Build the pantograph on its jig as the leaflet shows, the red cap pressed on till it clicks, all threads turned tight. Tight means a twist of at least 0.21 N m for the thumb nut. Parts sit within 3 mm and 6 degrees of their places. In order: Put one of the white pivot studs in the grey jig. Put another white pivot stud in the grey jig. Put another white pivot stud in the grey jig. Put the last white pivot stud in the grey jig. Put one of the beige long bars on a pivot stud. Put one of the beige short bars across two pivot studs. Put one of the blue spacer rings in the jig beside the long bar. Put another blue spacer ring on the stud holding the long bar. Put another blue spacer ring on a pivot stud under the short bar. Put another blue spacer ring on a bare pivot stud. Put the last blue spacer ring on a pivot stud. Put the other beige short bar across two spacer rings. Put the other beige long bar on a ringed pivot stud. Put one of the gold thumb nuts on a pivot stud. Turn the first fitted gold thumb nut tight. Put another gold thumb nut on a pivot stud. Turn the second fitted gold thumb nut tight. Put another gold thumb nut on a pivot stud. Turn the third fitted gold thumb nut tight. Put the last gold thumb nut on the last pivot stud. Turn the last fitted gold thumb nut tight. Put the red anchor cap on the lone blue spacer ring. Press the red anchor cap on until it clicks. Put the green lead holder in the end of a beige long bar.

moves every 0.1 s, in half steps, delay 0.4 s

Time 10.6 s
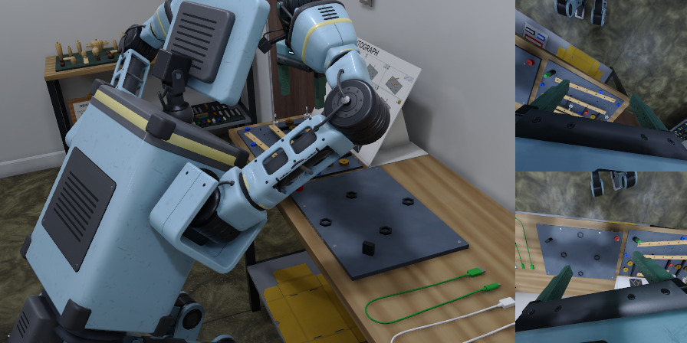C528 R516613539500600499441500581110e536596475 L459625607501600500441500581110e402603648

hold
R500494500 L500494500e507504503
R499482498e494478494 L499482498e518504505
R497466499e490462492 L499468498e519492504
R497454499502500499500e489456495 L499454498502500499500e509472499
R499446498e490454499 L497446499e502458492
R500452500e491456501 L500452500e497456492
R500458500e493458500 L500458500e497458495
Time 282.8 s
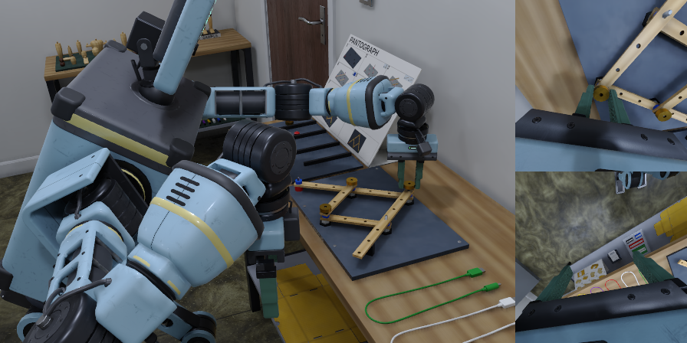C528 R494630401499600499502501600110e442608355 L578671533501600499402501518027e511627573

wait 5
L500500500500520500500
L500502500502552499500
L502502499502574499500
L503502501500580500500
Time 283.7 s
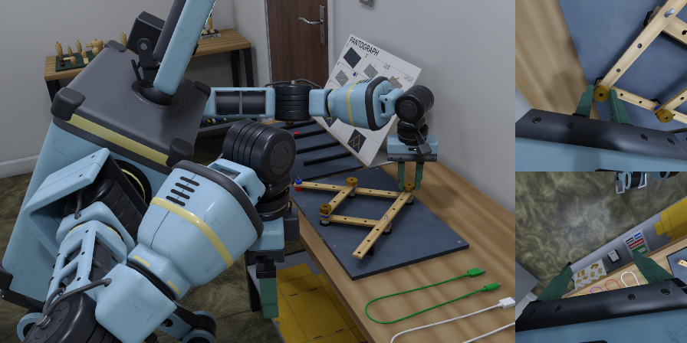C528 R493630401499600500502501600110e442608355 L578672533501600499402501518027e511627573

L503502501500580500500
L500502500500580500500
L500502500500580500500
L502502499500580500500
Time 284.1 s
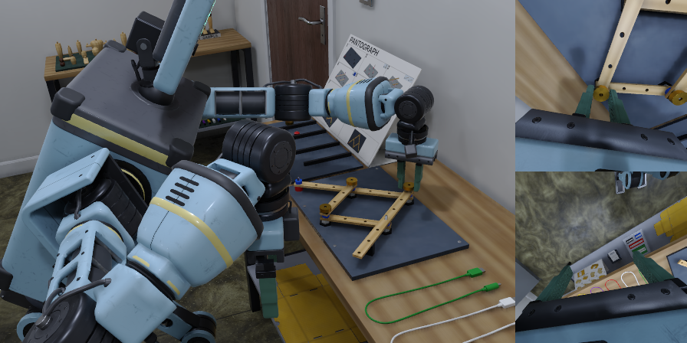C528 R493630401499600500502501600110e442608355 L577672532501600499417501556027e511627573

L502502499500580500500
L502502499499580498500
L502502499499580498500
L502502499500578500500
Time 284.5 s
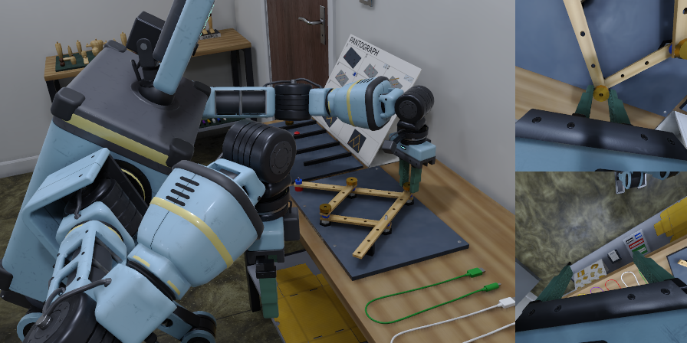C528 R493630401499600499502501600110e442608355 L577672533501600499463501593027e511627573

L502502499500578500500
L500502500500580500500
L500502500499580498500
L499502498498580501500
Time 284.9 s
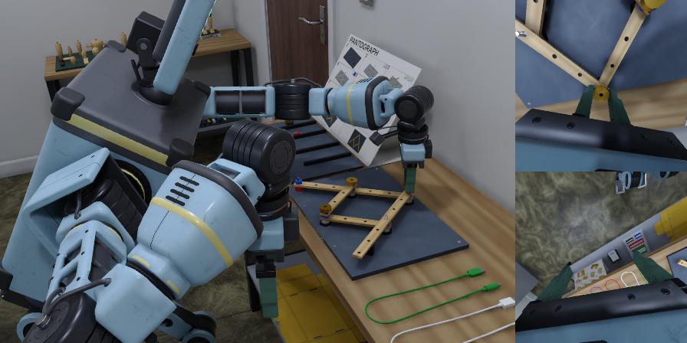C528 R493630401499600499502501600110e442608355 L578672533501600499522501598027e511627573

L499502498500580500500
L499502498500580500500
L499502498498580501500
L499502498498580501500
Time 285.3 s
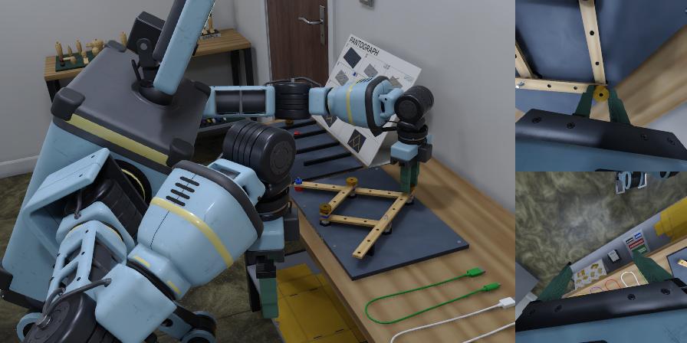C528 R493630401499600499502501600110e442608355 L577672533501600499573500569027e511626574

L499502498500580500500
L499502498500580500500
L500500500501580502500
L500502500499580503500
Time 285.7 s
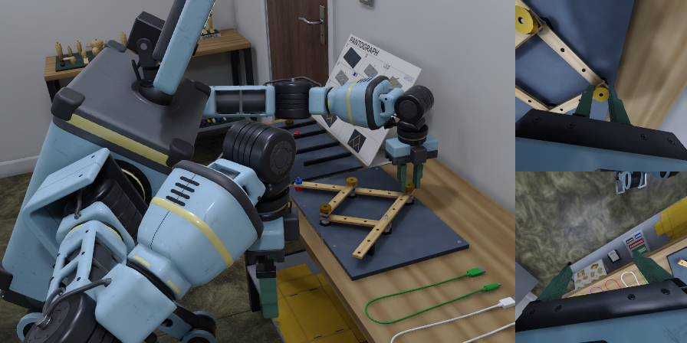C528 R493630401499600499502501600110e442608355 L578672533501600499599499515027e511626574

L498502501498580501500
L498502501500580500500
L498502501500580500500
L498502501501580502500
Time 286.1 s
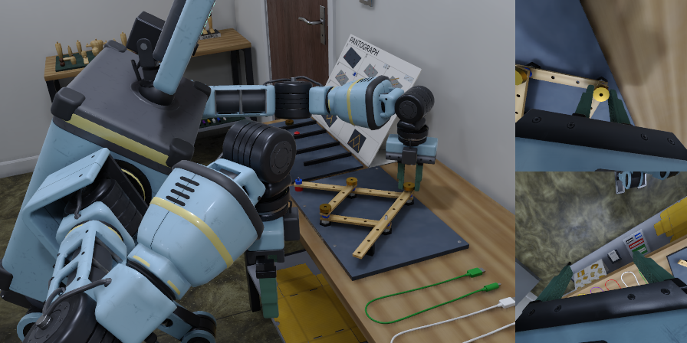C528 R493630401499600499502501600110e442608355 L578672532501600499590499457027e511626573

L500502500501580502500
L500502500501580502500
L498502501500580500500
L498500501500580500500
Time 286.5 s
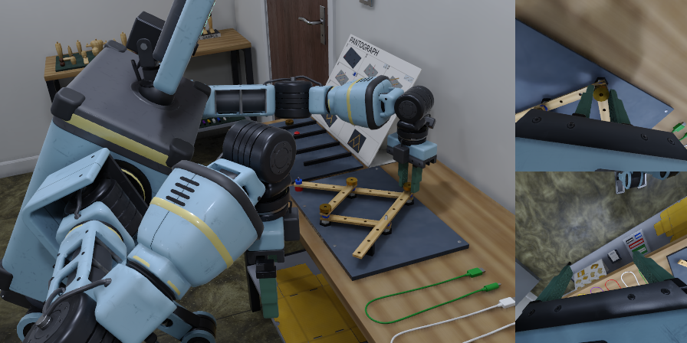C528 R493630401499600500502501600110e442608355 L577672533501600499550499413027e511625574

L499502503501570502500
L501502502501540502500
hold
hold
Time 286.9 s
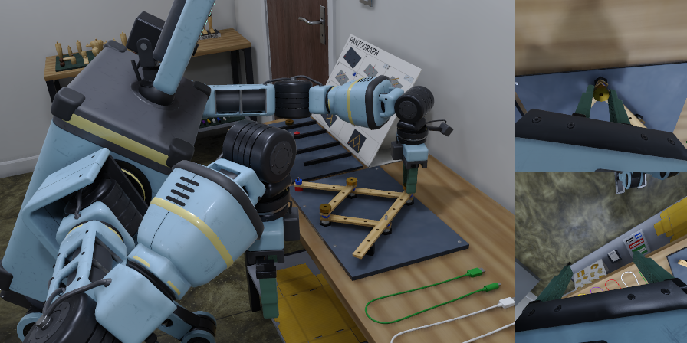C528 R493630401499600500502501600110e442608355 L577672533501600499492499400027e511625574

L500500500500454500510
L500502500500408500509
L500502500500392500500e500502500
L500500500500392500500
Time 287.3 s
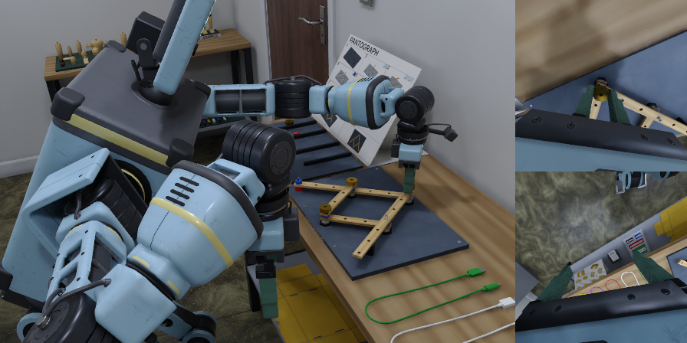C528 R493630401499600500502501600110e442608355 L578672532501600499467500406027e511625573

L500498500500390500500
L500500500500390500500
L500500500500392500500
L500498500500392500500e500500500
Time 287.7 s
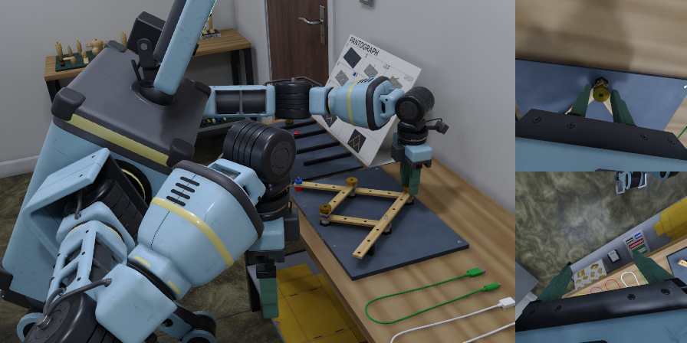C528 R494630401499600499502501600110e442608355 L577672533500600499529499404036e511626573

L500500500500392500500
L500500500500392500500
L499502498500392500500
L502500499500390500500
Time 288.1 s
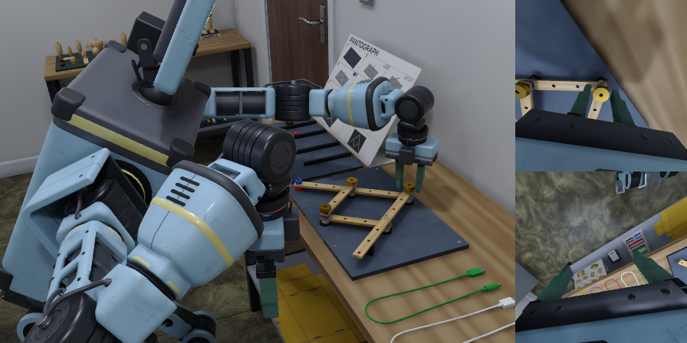C528 R494630401499600500502501600110e442608355 L577672533500600499590499456036e511627573

L502500499500390500500
L500500500500392500500e500502500
L500500500500392500500
L500498500500392500500
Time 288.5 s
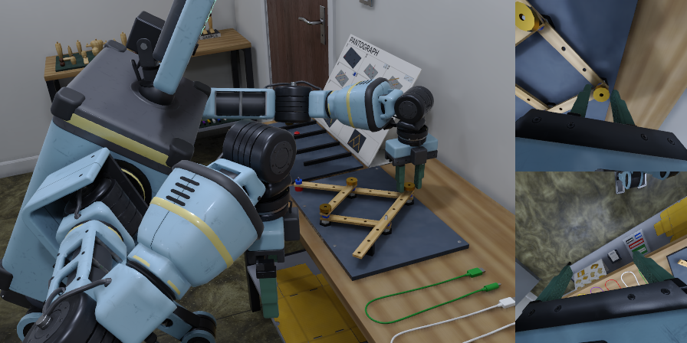C528 R494630401499600499502501600110e442608355 L577672532501600499594500535036e511628573

L499500498500392500500
L500500500500392500500
L500500500500392500500
L500500500500390500500e499504498
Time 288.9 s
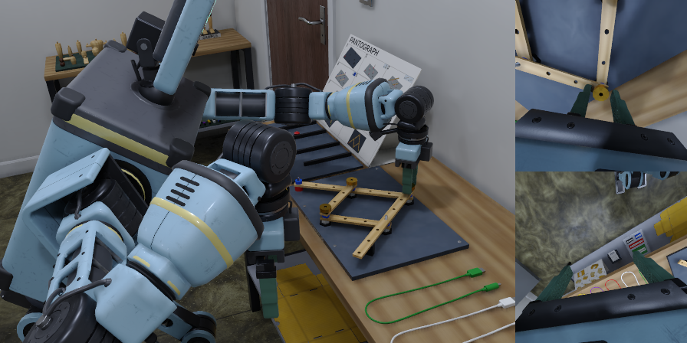C528 R493630401499600499502501600110e442608355 L578672533501600499538501592036e511629572

L500502500500390500500
L501500502500392500500
L500500500500392500500
L499500498500392500500
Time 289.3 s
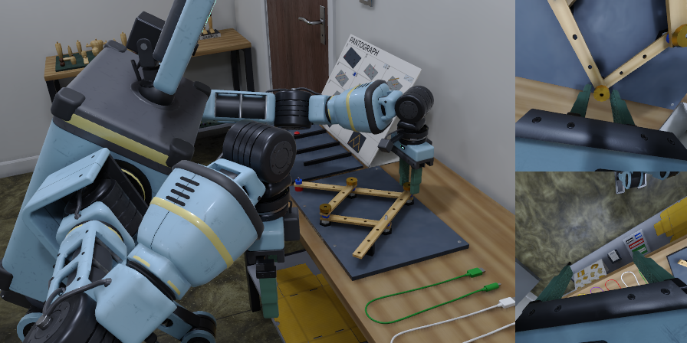C528 R493630401499600499502501600110e442608355 L578672532501600499459501591036e511632571

L500500500500392500500
L498500501500406500464e499504498
L500500500500482500500
L500500500499564498500
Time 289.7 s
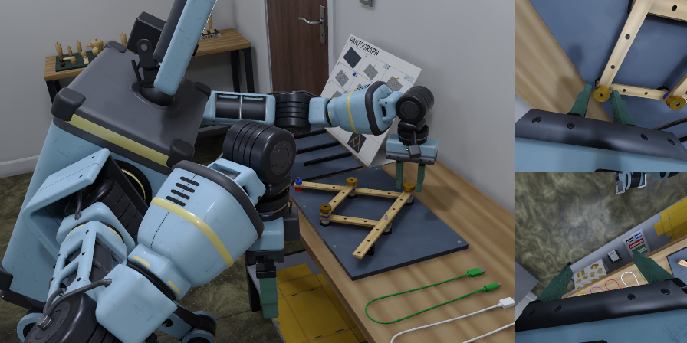C528 R493630401499600499502501600110e442608355 L578672532501600499405501532036e511633570

L500500500500602500500
L500500500500608500500
L502500499500610500500
L502500499500610500500e501486509
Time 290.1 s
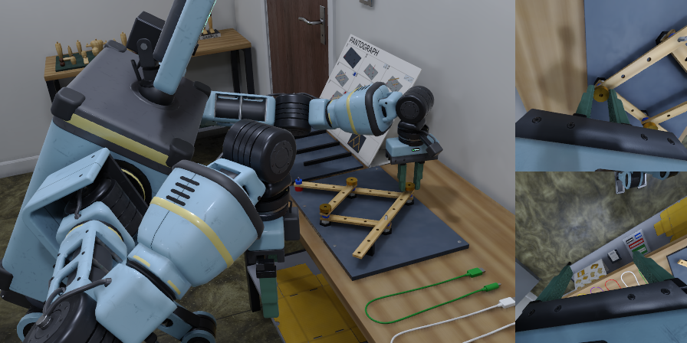C528 R494630401499600499502501600110e442608355 L577672532500600499400500497025e510634569

L502500499499608498500
L502500499499608498500
L502500499500610500500
L502500499500610500500
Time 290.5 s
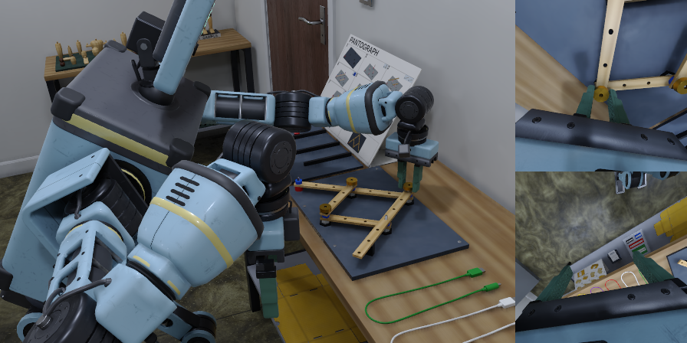C528 R493630401499600499502501600110e442608355 L577672533500600499430501571025e511633570

L502500499500608500500
L502500499497608499500
L502500499497610499500e499488510
L501500497500610500500
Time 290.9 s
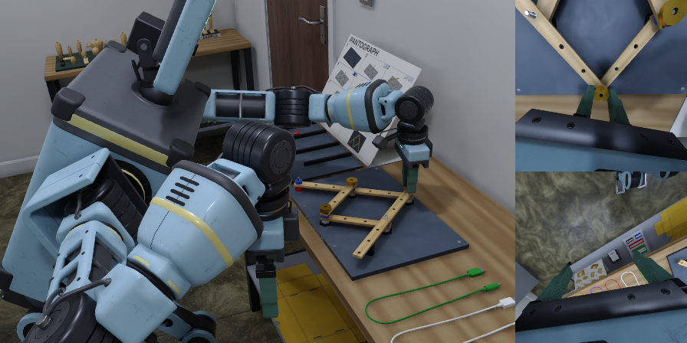C528 R493630401499600499502501600110e442608355 L577672533501600500503500600025e511631571

L501500497500608500500
L499500498500608500500
L499500498498610501500
L499500498498610501500
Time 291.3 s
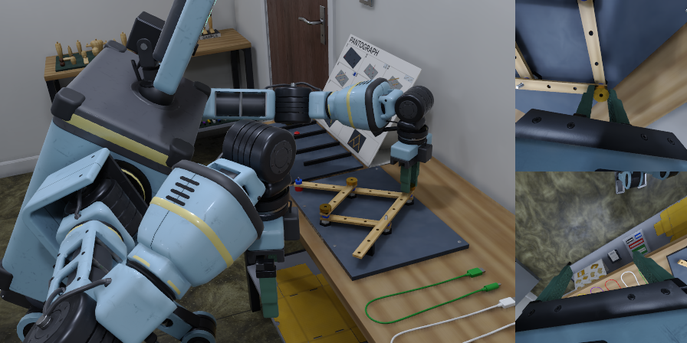C528 R493630401499600499502501600110e442608355 L578672533501600499575500566025e511629572

L499500498500610500500
L499500498500608500500e501490504
L499500498498608501500
L498500501499610503500
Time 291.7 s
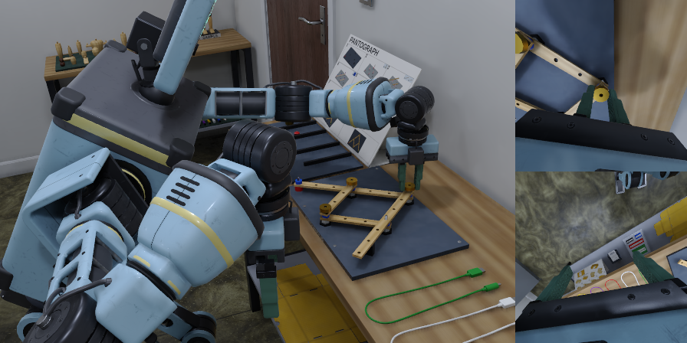C528 R494630401499600499502501600110e442608355 L578672533501600499600499490025e511628573

L498500501500610500500
L498500501500608500500
L498500501501608502500
L500500500501602502500e501490497
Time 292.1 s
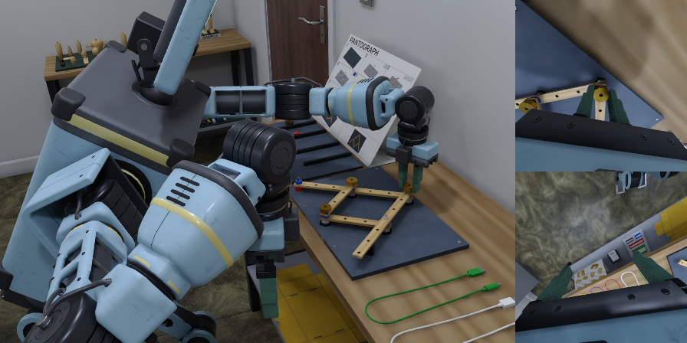C528 R493630401499600499502501600110e442608355 L578672533501600499561499421025e511626573

L498500501500564500500
L498500501500522500500
hold
hold
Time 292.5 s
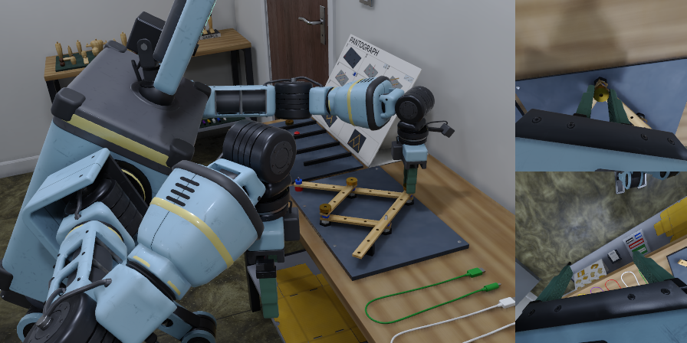C528 R494630401499600500503501600110e442608355 L578672532501600499484499401025e511626573

L500500500501454502511
L500500500500410500500
L500500500500394500500
L501500502500392500500e500500500
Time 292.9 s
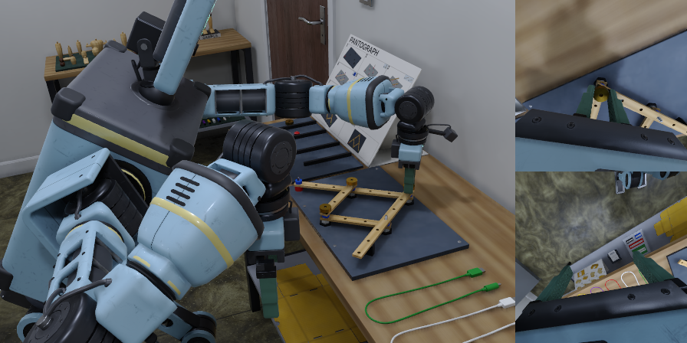C528 R494630401499600500502501600110e442608355 L578672532501600499466499406025e511625574

L500500500500392500500
L500500500500392500500
L500500500500392500500
L500500500500392500500
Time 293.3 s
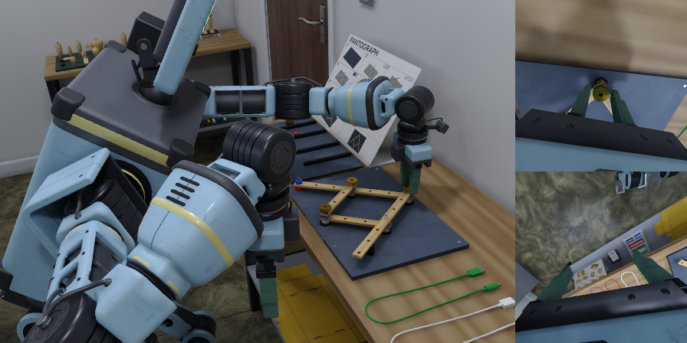C528 R493630401499600499502501600110e442608355 L578672532501600499528499404036e511626573

L500500500500392500500
L500500500500392500500e500500500
L499500498500392500500
L500500500500390500500
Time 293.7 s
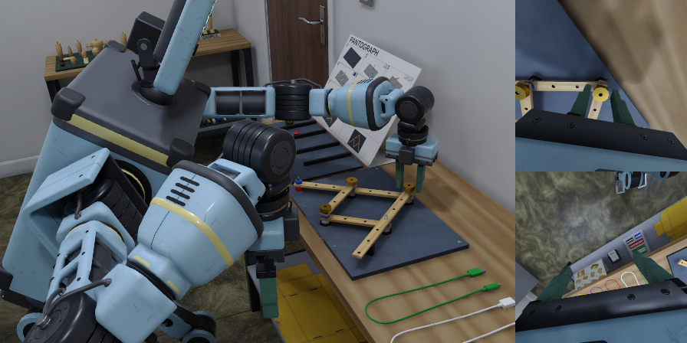C528 R493630401499600500502501600110e442608355 L578672533501600499589499455036e511627573

L500502500500392500500
L500500500500392500500
L499498498500392500500
L500500500500392500500e501502497
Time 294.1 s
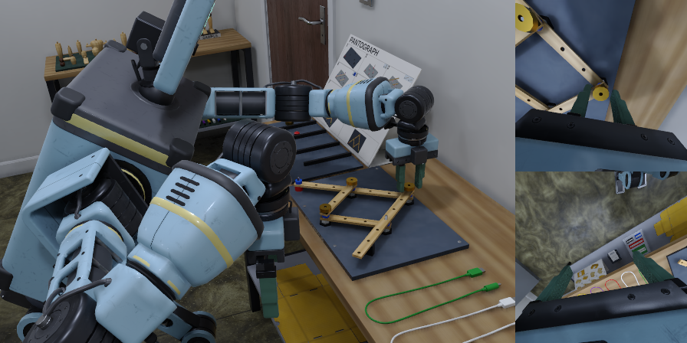C528 R493630401499600500502501600110e442608355 L578672532501600499594499534036e511628573

L500500500500392500500
L500500500500392500500
L500500500500392500500
L501500502500392500500
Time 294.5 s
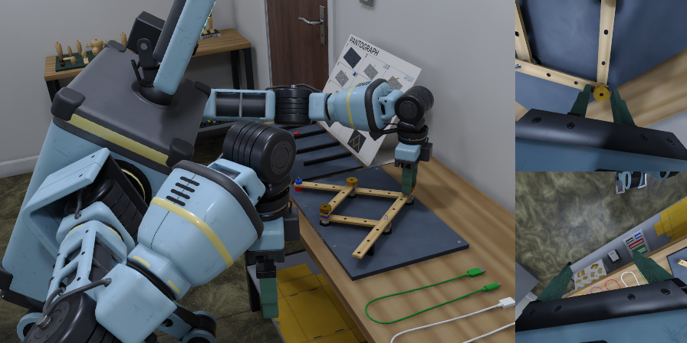C528 R493630401499600499502501600110e442608355 L578672532501600499540500592036e511630572

L500500500499392498500
L499500498500392500500e497504499
L500500500500392500500
L500498500500392500500
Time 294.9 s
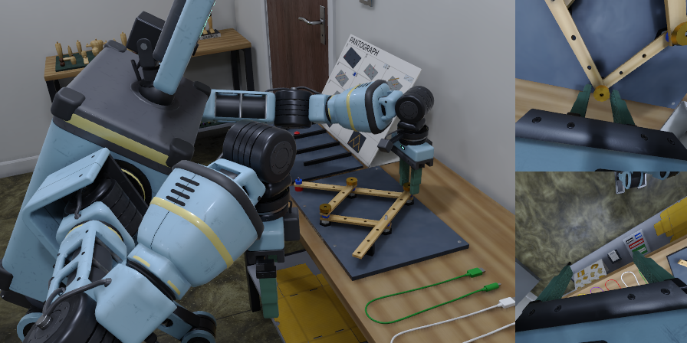C528 R493630401499600500502501600110e442608355 L578672533501600499461501592036e511631571

L500500500500392500500
L502500499500390500500
L500502500500390500500
L498500501500406500464e499506498
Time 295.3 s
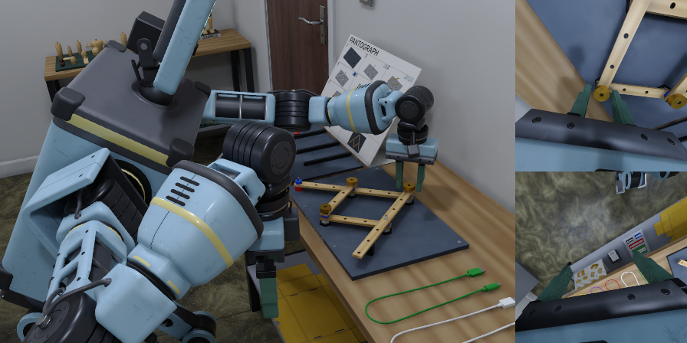C528 R493630401499600500502501600110e442608355 L578672533501600499406501535036e511633570

L500500500500484500500
L500500500500564500500
L500500500500602500500
L500500500500608500500
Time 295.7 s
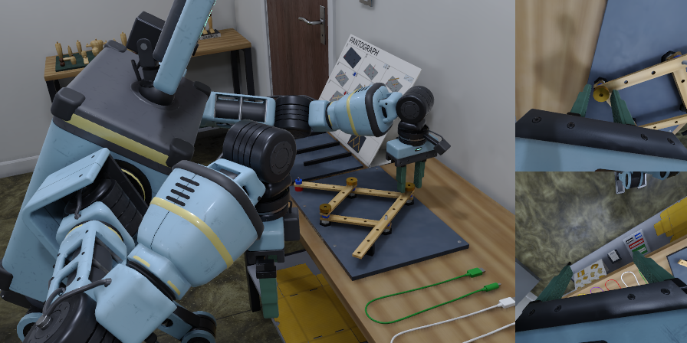C528 R493630401499600500502501600110e442608355 L578672532500600499410500456036e510635568

L500500500500608500500
L500500500500608500500e502488511
L500500500500608500500
L502500499500610500500
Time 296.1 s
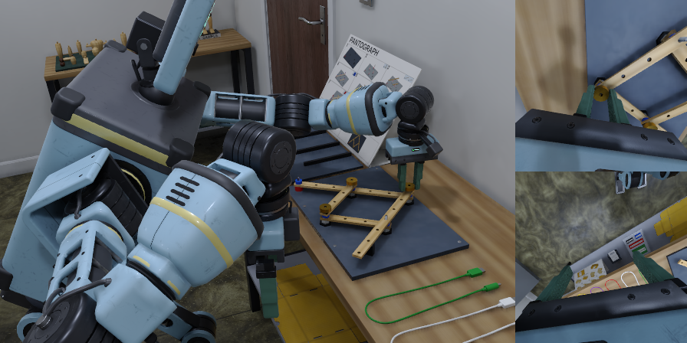C528 R493630401499600499502501600110e442608355 L578672533501600499400501499025e510634569

L502500499500610500500
L502500499500608500500
L502500499499608498500
L502500499497608499500e501488509
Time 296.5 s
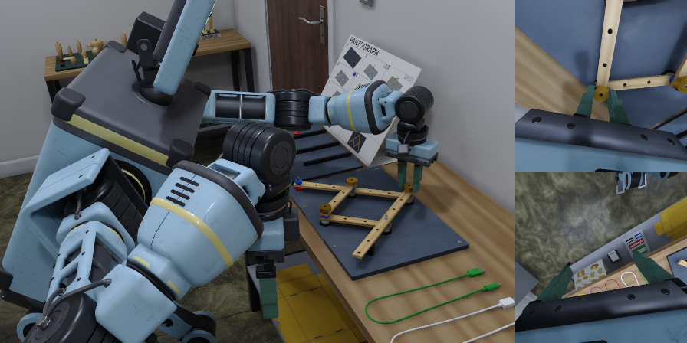C528 R493630401499600499502501600110e442608355 L577672533501600499431501572025e511632571

L502500499498608501500
L502500499500610500500
L501500497499610498500
L502500499499608498500
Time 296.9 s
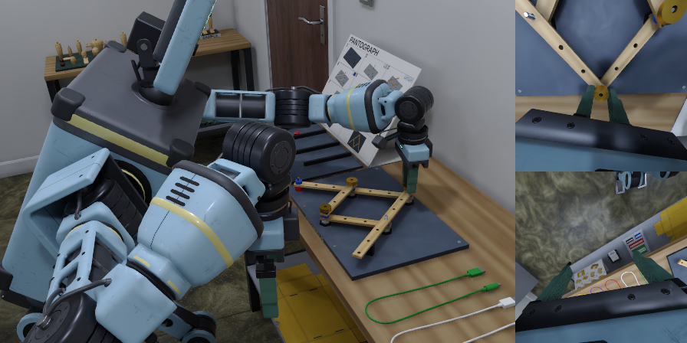C528 R493630401499600499502501600110e442608355 L577672533501600499505501600025e511631571

L502500499500608500500
L501500497500608500500e499486506
L499500498500608500500
L500500500498610501500
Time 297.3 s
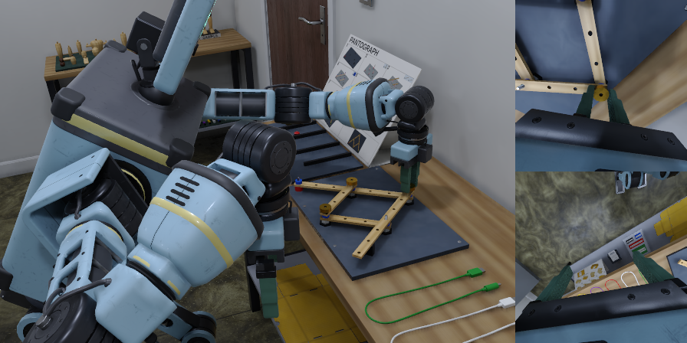C528 R493630401499600499502501600110e442608355 L578672533501600499576500565025e511629572

L500500500498610501500
L499500498500608500500
L499500498500608500500
L500500500498608501500
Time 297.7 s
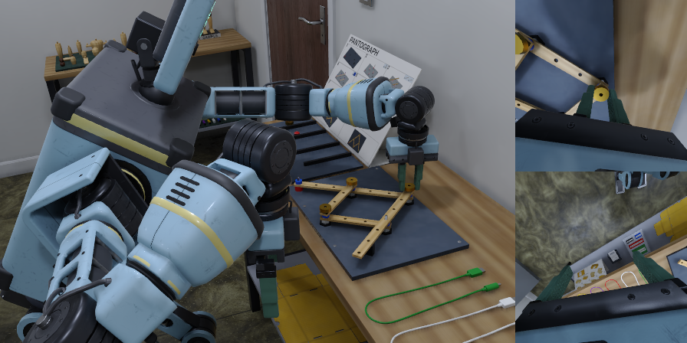C528 R494630401499600499502501600110e442608355 L578672533500600499599499489025e511627573

L500500500498608501500
L500500500500608500500e501490504
L500500500500610500500
L500500500500602500500
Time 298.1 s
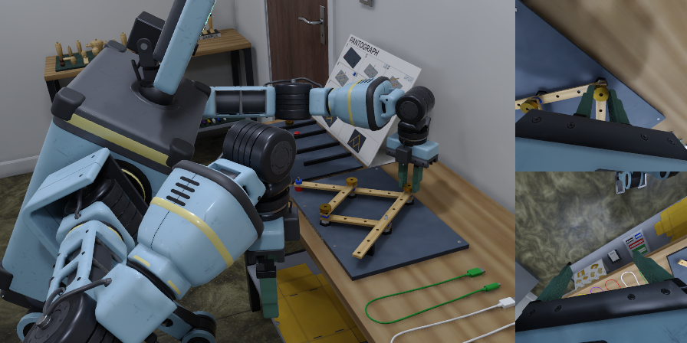C528 R494630401499600499502501600110e442608355 L578672532500600500560499420025e511626573

L500500500500564500500
hold
hold
hold
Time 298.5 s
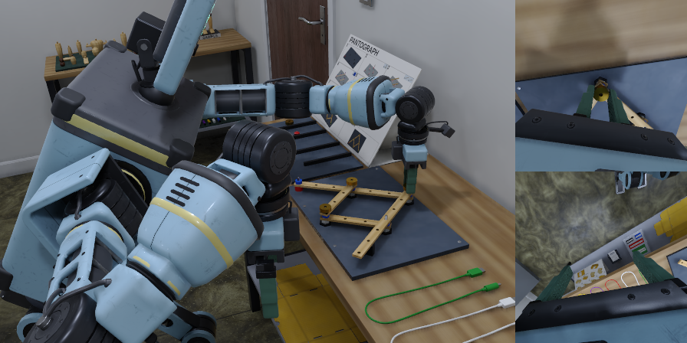C528 R493630401499600499502501600110e442608355 L578672532500600500483500401025e512625573

L500500500500456500511
L500500500500410500500
L500500500500392500500
L500500500500392500500e498500501
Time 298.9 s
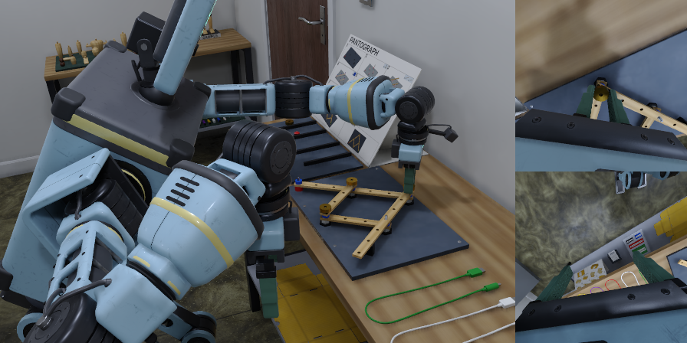C528 R493630401499600500502501600110e442608355 L578672532501600500465500406025e511625573

L500500500500392500500
L500500500500392500500
L500502500500392500500
L500500500500392500500
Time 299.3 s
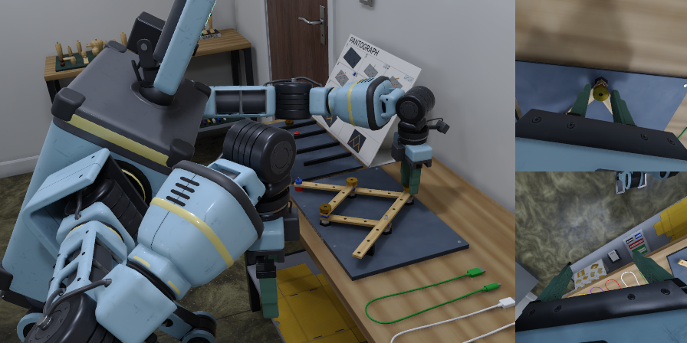C528 R493630401499600499502501600110e442608355 L578672532500600499528499404036e511626573

L500500500500392500500e498502501
L500500500500392500500
L500500500500392500500
L499500498500392500500
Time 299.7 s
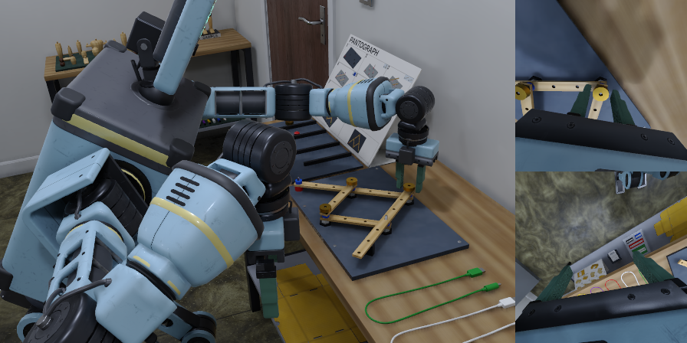C528 R494630401499600499502501600110e442608355 L578672533500600499589499454036e511627573

L500500500500392500500
L500500500500392500500e502502499
L500500500500392500500
L500498500500392500500
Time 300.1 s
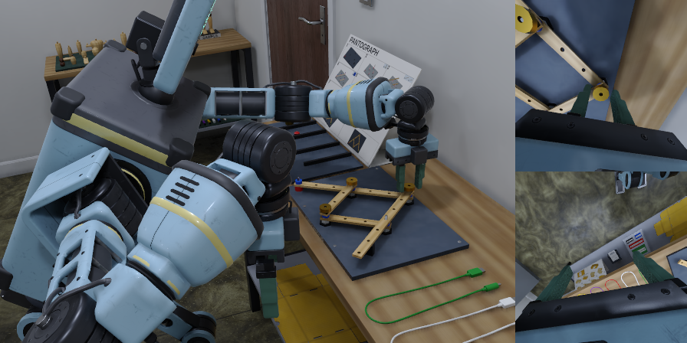C528 R493630401499600500502501600110e442608355 L578672532501600498594500533036e511628573

L500500500500392500500
L500502500500392500500
L500500500500390500500
L500498500500390500500e501502497
